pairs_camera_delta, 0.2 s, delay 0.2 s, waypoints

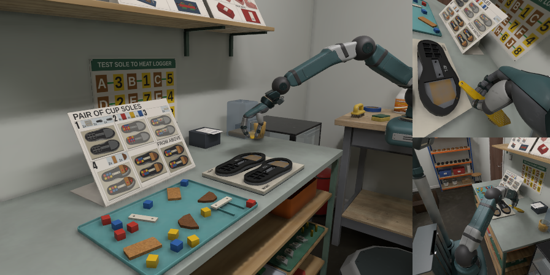R 197 -13 1309, -1 99 15, -99 -3 12, 15, tips 15 32 124, 23 62 125, 6 63 124. Base. Camera 422, 0 -97 -25

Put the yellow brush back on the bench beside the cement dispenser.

position x=-13 y=+7 z=+121 rotation rx=+9.6 ry=-4.5 rz=-4.2 grip=-15 thumb thumb_x=+2 thumb_y=+23 thumb_z=-8 index index_x=-1 index_y=-10 index_z=-3 middle middle_x=-1 middle_y=-13 middle_z=-6 | base forward=+1 left=+0 turn_left=+0.0
